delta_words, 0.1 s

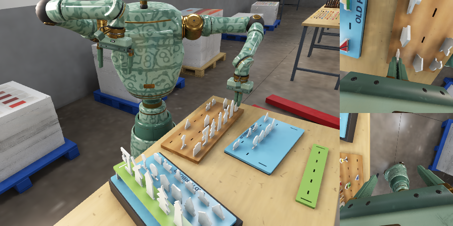R -223 315 878, -16 99 -3, -96 -15 25, 110. L 315 565 1014, 0 100 0, -81 0 59, 3. Base. Camera 627, -2 52 86, 100 3 0

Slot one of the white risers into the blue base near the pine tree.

R right 0 L right 20 up 13 away 8 ccw 6 close 3 B500500500
